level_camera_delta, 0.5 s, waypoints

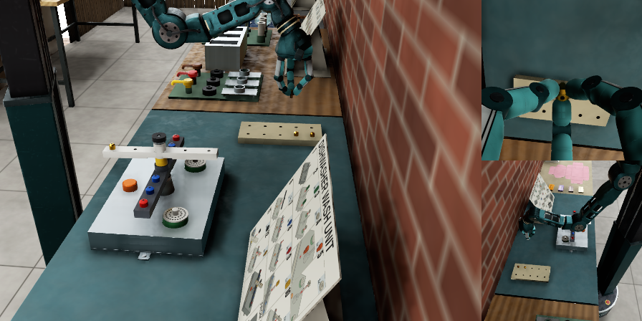R 136 484 1256, 0 100 -3, -89 1 46, 8, tips 0 -12 152, 11 7 151, -11 6 152. Base. Camera 1504, 0 49 87, 100 0 0

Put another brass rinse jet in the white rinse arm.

R430460380502528501492t500513494i485492491m515492491 B500500500
